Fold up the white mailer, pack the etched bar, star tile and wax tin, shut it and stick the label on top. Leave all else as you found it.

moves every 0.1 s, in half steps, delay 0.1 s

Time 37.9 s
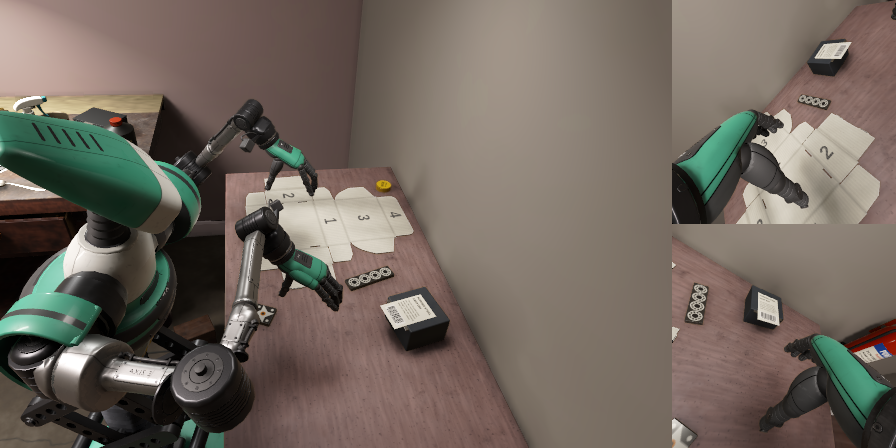C539 R498696428500600500600500492096t515488623i521606624m504606625r487607622l472604602e468654345 L481683512500600501400500508096t515512623i521394624m504394625r487393622l472396602e406696543

hold
R500492500 L500492500
R497476499e491470500 L497478499e515496494
R497458499499500498500e484444500 L497460499499500498500e520486491
R498444501e479432500 L497444499e523470492
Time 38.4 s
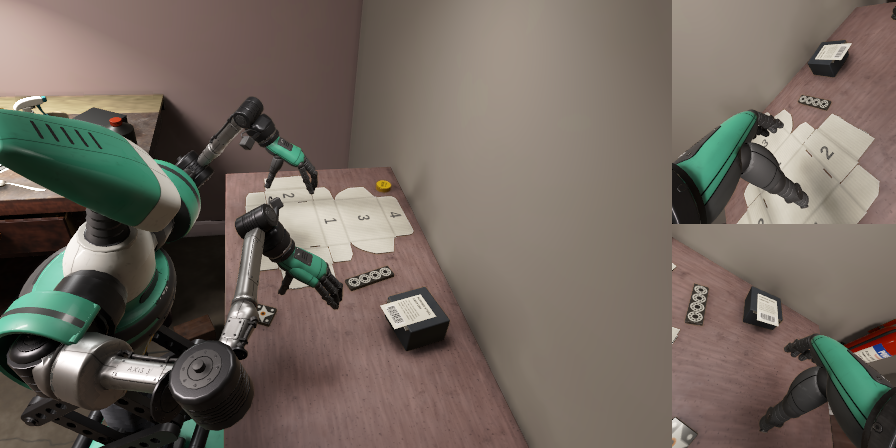C539 R498693428500600500600500492096t515488623i521606624m504606625r487607622l472604602e468653345 L480680512500600501400500508096t515512623i521394624m504394625r487393622l472396602e407695543

R497448499e484442500 L497446499e520462496
R498452501e484448500 L500452500e513462495
R502460499e486450499 L502458499e508464493
R503466501e487452500 L502464499e507470492
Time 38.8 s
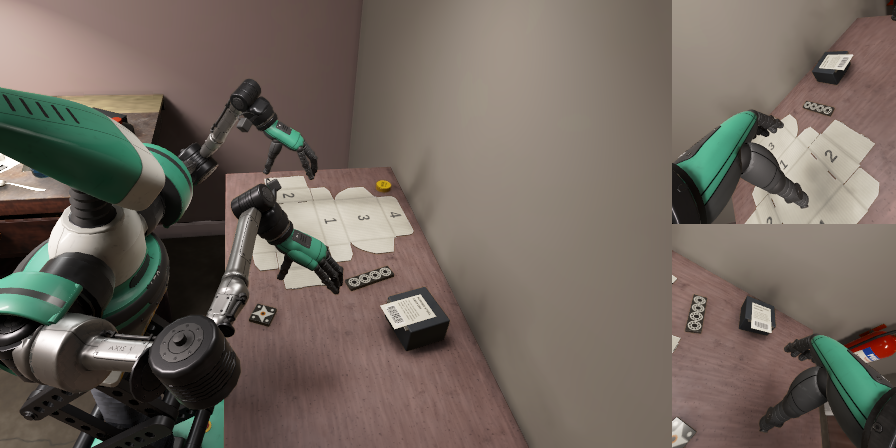C539 R498682428501600500600499492096t515488623i521606624m504606625r487607622l472604602e464640345 L480670512500600500400500508096t515512623i521394624m504394625r487393622l472396602e411688542

R502476499501500502500e488458499 L502474499e507480487
L502492499501500502500e508496489
R502500499 Le507502492
hold
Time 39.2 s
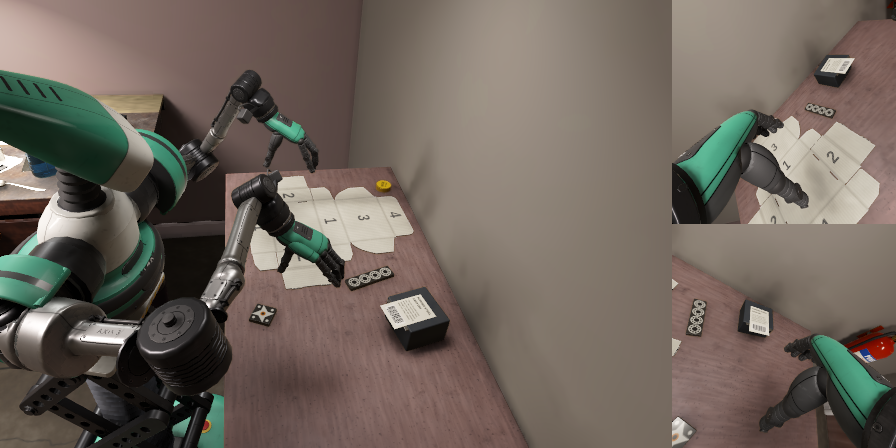C539 R498678428500600500600500492096t515488623i521606624m504606625r487607622l472604602e462631345 L480666512499600501400499508096t515512623i521394624m504394625r487393622l472396602e412684540

hold
hold
B499500502
B494502509
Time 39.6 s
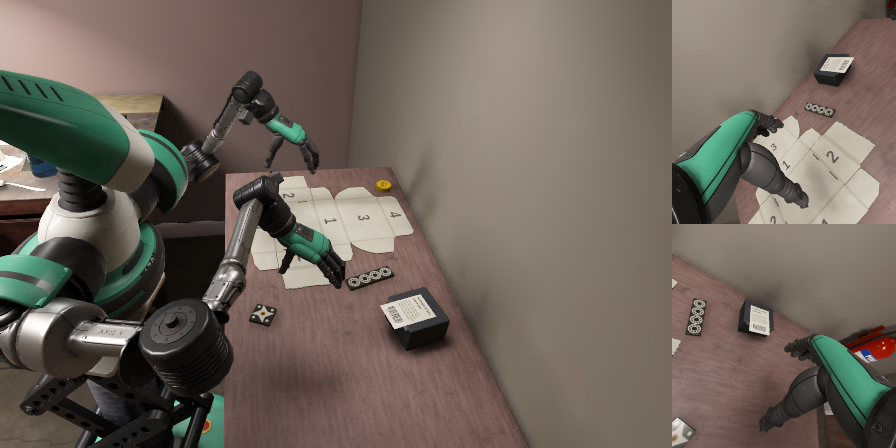C539 R499679428500600500600500492096t515488623i521606624m504606625r487607622l472604602e462632345 L481666512499600501400499508096t515512623i521394624m504394625r487393622l472396602e413684540

B487504523
B478506538
B470507551
B462509562
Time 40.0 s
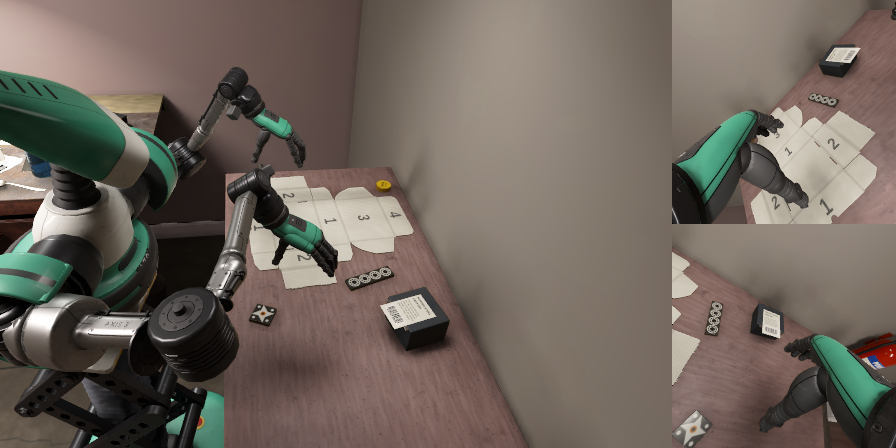C539 R493679438499600500600501500096t515488623i521606624m504606625r487607622l472604602e462632351 L468666521499600501400499500096t515512623i521394624m504394625r487393622l472396602e401684542

B457510571
B454510576
B454510578
B455510577
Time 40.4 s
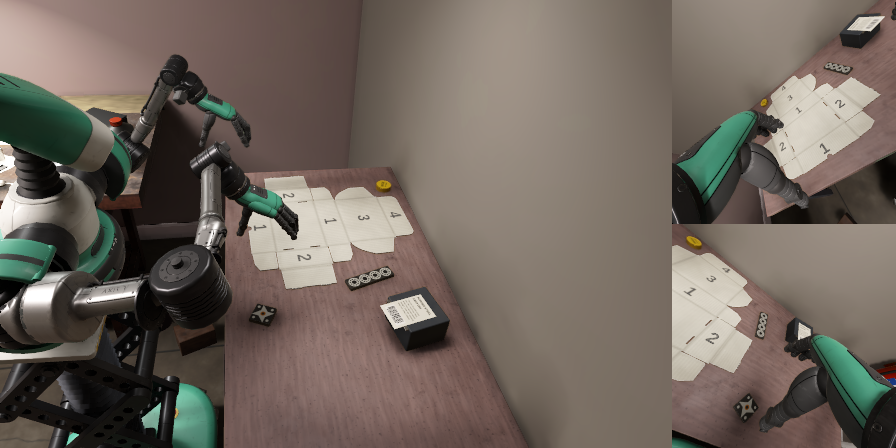C539 R469678463500600500598500520096t515488623i521606624m504606625r487607622l472604602e457632370 L428666539499600500402499480096t515512623i521394624m504394625r487393622l472396602e361684547

B457510574
B460509566
B466508557
B474506545
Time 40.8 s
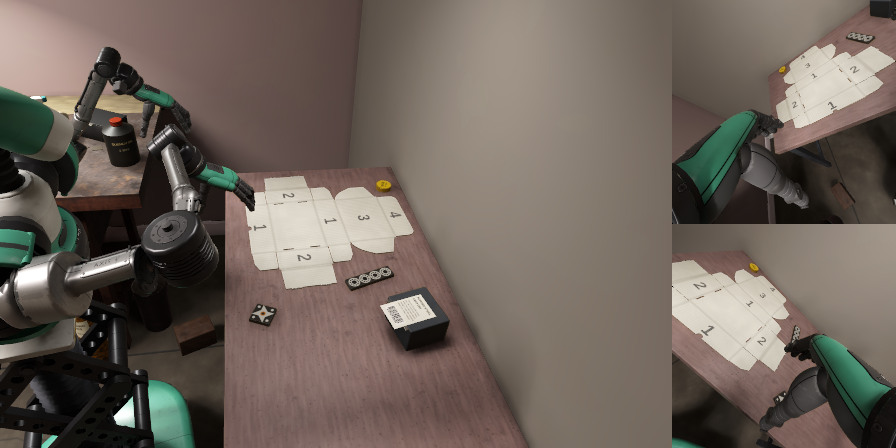C539 R441678482500600500592500539096t515488623i521606624m504606625r487607622l472604602e448632390 L386666549499600500408500461096t515512623i521394624m504394625r487393622l472396602e318684543

B482505531
B491503515
hold
hold
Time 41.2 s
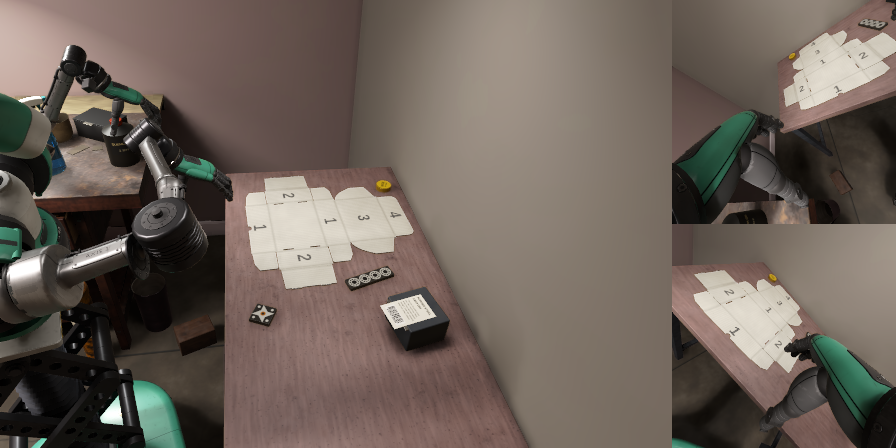C539 R430678488500600500589500546096t515488623i521606624m504606625r487607622l472604602e443631399 L369665550500600500411500454096t515512623i521394624m504394625r487393622l472396602e298685538

hold
hold
hold
hold
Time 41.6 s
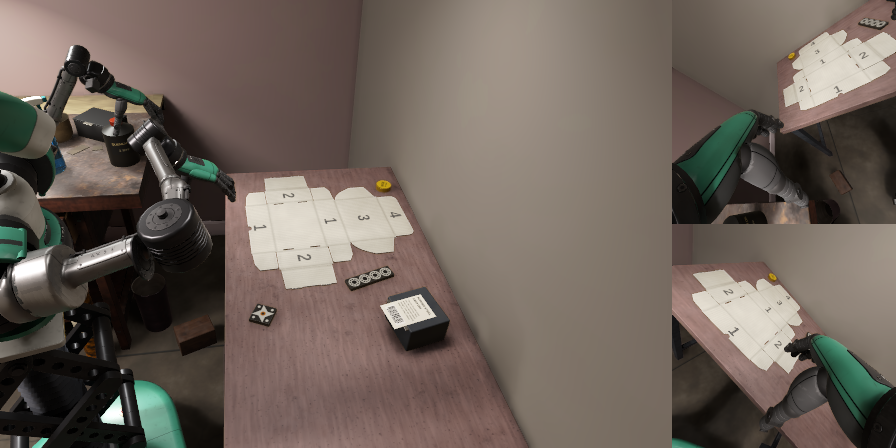C539 R431678488500600500589500546096t515488623i521606624m504606625r487607622l472604602e443632399 L371666550499600500411499454096t515512623i521394624m504394625r487393622l472396602e299684538

hold
hold
hold
Rr500497501
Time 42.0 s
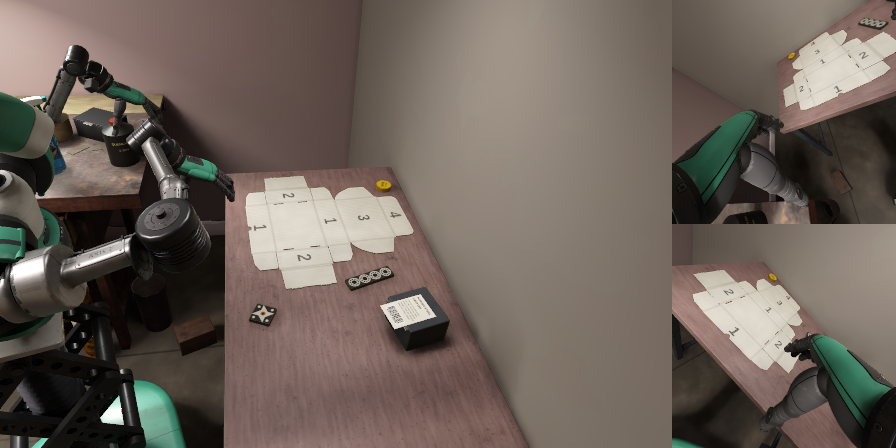C539 R431678488500600500589500546096t515488623i521606624m504606625r487607622l472604602e443632398 L371666550499600500411499454096t515512623i521394624m504394625r487393622l472396602e299684538

Ri501500500m501500500r500476499l501488505
Ri502500500m502500500r501442481l505457504
Ri502500500r502441455l507438480
Rr503464451l505451456
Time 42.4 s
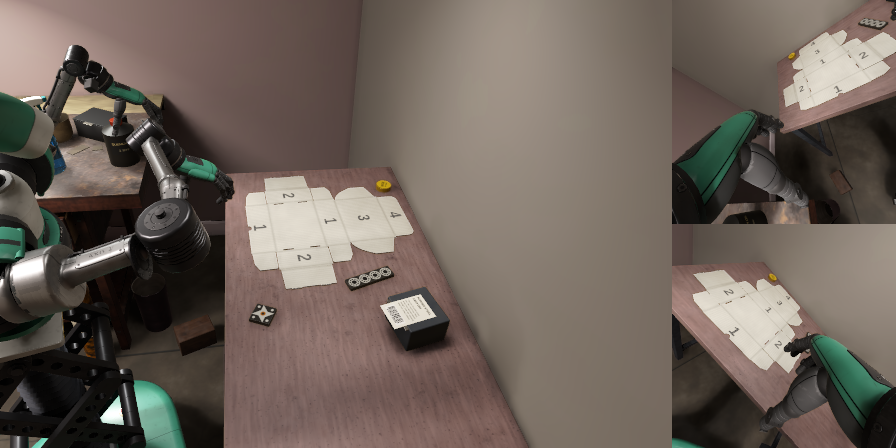C539 R431678488500600500589500546096t515488623i523605624m505606625r488561612l475573609e443632398 L371666550499600500411499454096t515512623i521394624m504394625r487393622l472396602e299684538

Rl503479459
hold
Rl500502493
Rr500500498
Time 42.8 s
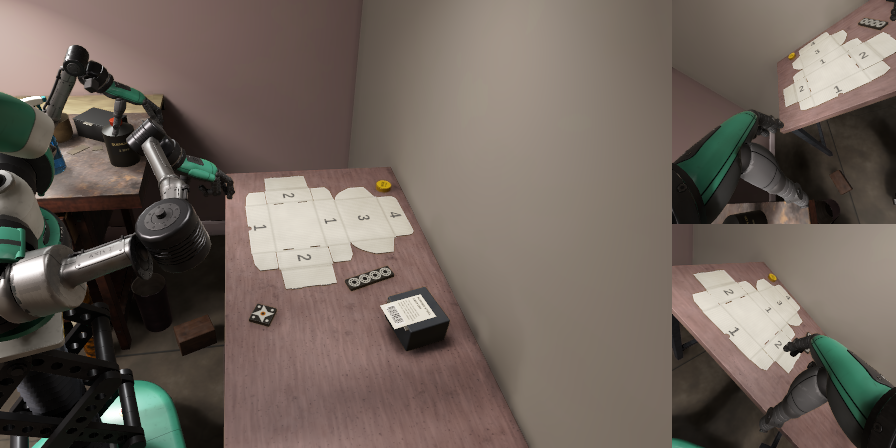C539 R431678488500600500589500546096t515488623i523606624m506606625r490540571l479538564e443632398 L371666550499600500411499454096t515512623i521394624m504394625r487393622l472396602e299684538

R497502499499500503500r500500498l500501497
R491506500499498507500r500500496
R482510501501496515500
R475516500502496521500e504508491
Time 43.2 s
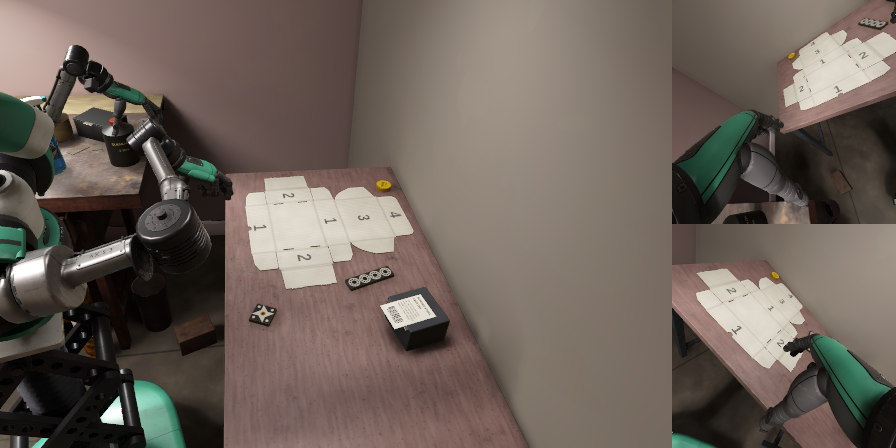C539 R429679488496600500588503547096t515488623i523606624m506606625r490540567l479539560e443632399 L371666550499600500411499454096t515512623i521394624m504394625r487393622l472396602e299684538

R463520499503496530500e506512490
R454520500502494538500e508520489
R444518501503494544500e509528488
R437514502505494552500e509528486
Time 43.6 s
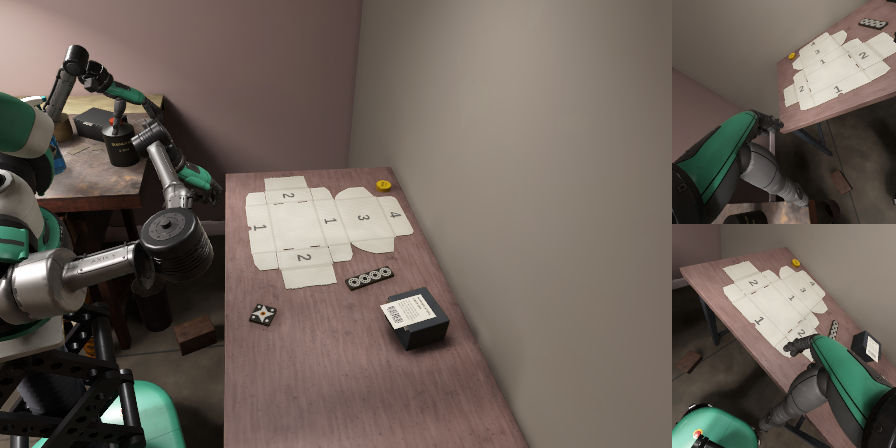C539 R420683488474597501584522550096t515488623i523606624m506606625r490540566l479539560e444635397 L371665550499600500411499454096t515512623i521394624m504394625r487393622l472396602e299684538

R430506501509496559500e510534481
R424494502510498565500e509534479
R422484503511500571500e510542476
R424462507514502576500e508540473
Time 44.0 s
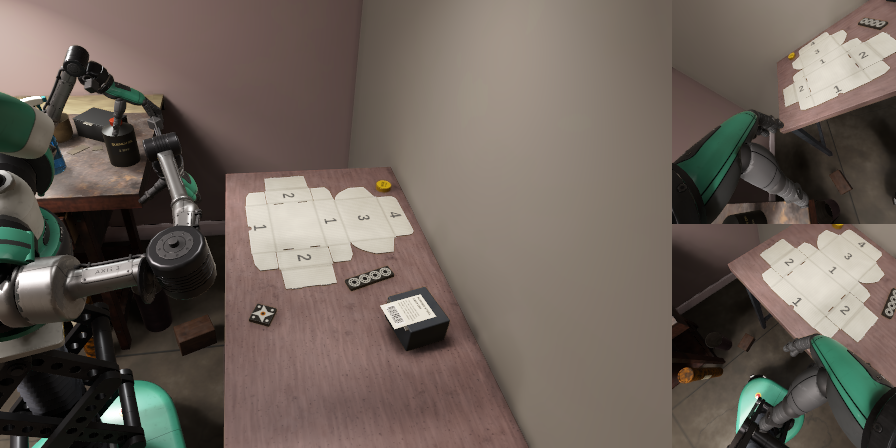C539 R404683489437578506567551554096t515488623i523606624m506606625r490540566l479539560e446642393 L371666550499600500411499454096t515512623i521394624m504394625r487393622l472396602e299685538

R431446508515508583500e508548468
R445426512518512588500e506550469
R465412515518518592500e504552466
R492400518517524595500e502554462
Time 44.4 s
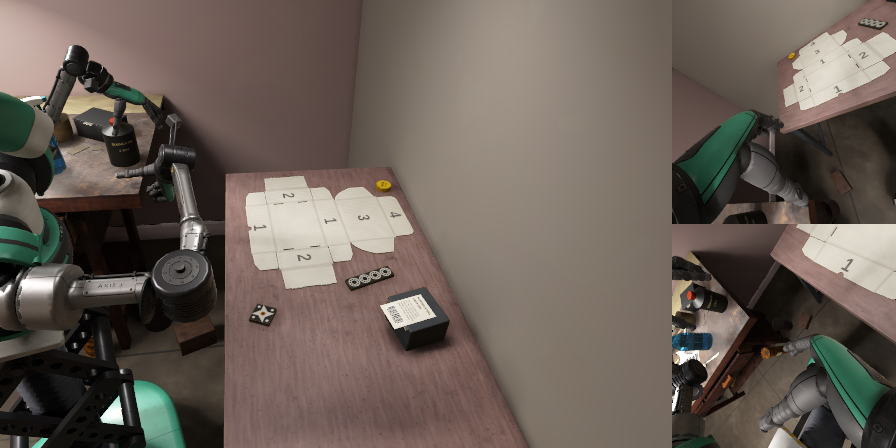C539 R390669492406529517534574559096t515488623i523606624m506606625r490540566l479539560e448650388 L371666550499600500411499454096t515512623i521394624m504394625r487393622l472396602e299684538

R521392518517530598500e499552460
R556394520513536600500e496552459
R592400518511542601500e492554456
R624418515505548602500e489554454
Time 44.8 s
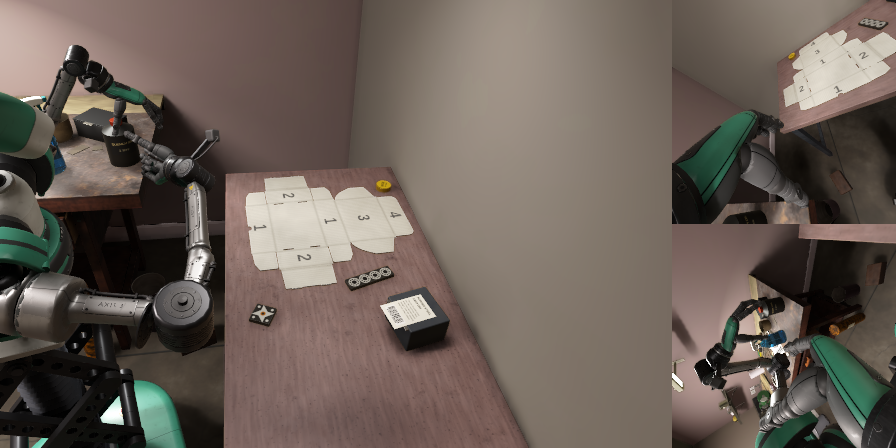C539 R397645496415463538495577564096t515488623i523606624m506606625r490540566l479539560e448660381 L371665550499600500411499454096t515512623i521394624m504394625r487393622l472396602e299684538

R653446510501552602500e485554451
R675478503494554603500e483550452
R688514494487554602500e481548453
R695550490479554609500e481542460
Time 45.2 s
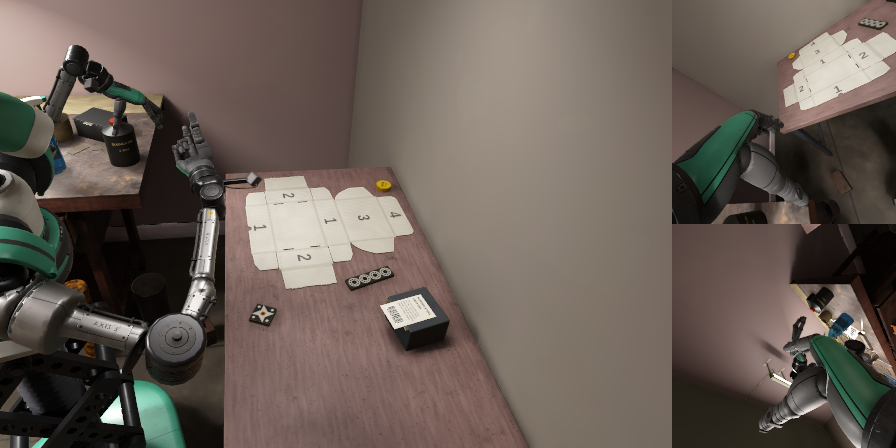C539 R431635499476423560469564570096t515488623i523606624m506606625r490540566l479539560e445670371 L371666550499600500411499454096t515512623i521394624m504394625r487393622l472396602e299684538

R696582492472550620500
R686612490468546631500
R661638483468542638500e491524496
R627660470469540640500e491522500
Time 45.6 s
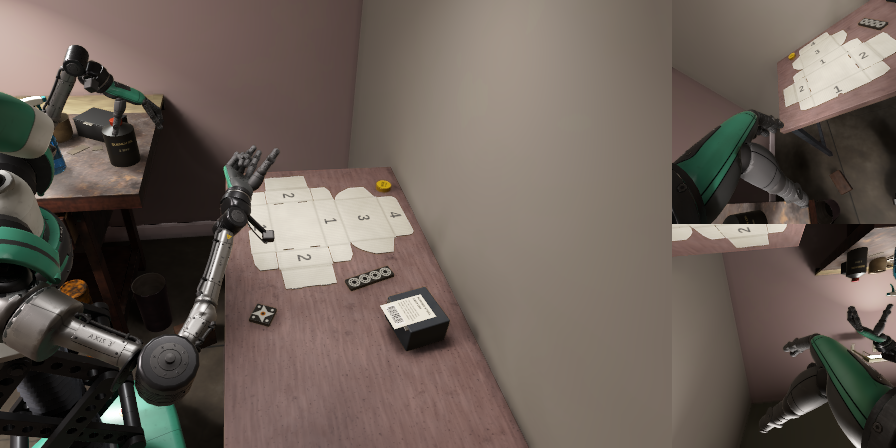C539 R472654497557452567448542574096t515488623i523606624m506606625r490540566l479539560e442676365 L371666550499600500411499454096t515512623i521394624m504394625r487393622l472396602e299684538

R591670458470540634500e491522500
R564658442470538621500e490522499
R545638428468534604500e489522497
R529612419467524591500e488522495
